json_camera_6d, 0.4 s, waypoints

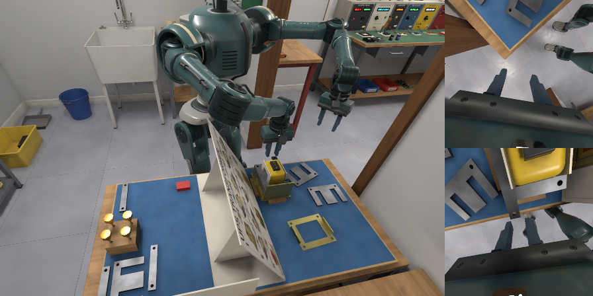R 196 19 918, -4 75 66, -98 10 -17, 27. L 418 -92 927, -3 76 65, -74 -46 49, 50. Base. Camera 693, 4 -75 -66
{"right": {"position": [0.196, 0.019, 0.918], "rotation": [0.194, 0.655, -0.731, -0.980, 0.099, -0.171], "gripper": 0.027}, "left": {"position": [0.418, -0.092, 0.927], "rotation": [-0.669, 0.469, -0.578, -0.743, -0.456, 0.490], "gripper": 0.050}, "base": [0.000, 0.000, 0.000]}

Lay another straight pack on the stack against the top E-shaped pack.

{"right": {"position": [0.188, 0.031, 0.906], "rotation": [0.193, 0.656, -0.730, -0.980, 0.100, -0.170], "gripper": 0.027}, "left": {"position": [0.418, -0.092, 0.927], "rotation": [-0.669, 0.469, -0.577, -0.743, -0.456, 0.490], "gripper": 0.050}, "base": [0.000, 0.000, 0.000]}
